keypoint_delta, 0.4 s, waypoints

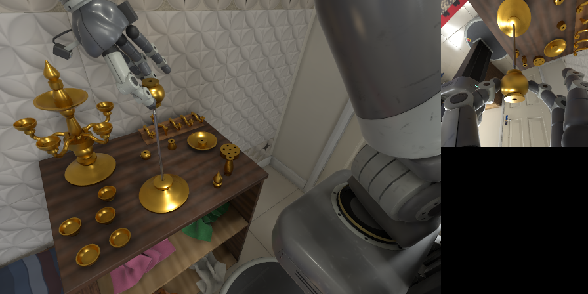R -138 215 442, 48 87 8, -11 -3 99, 48, tips 0 -37 175, 30 97 176, 0 34 178, -30 99 175. Base. Camera 571, 5 63 77, 100 -8 0

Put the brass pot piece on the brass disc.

R499646500499500515502501486t500524493i500500500m500465488r500500500 B500500500
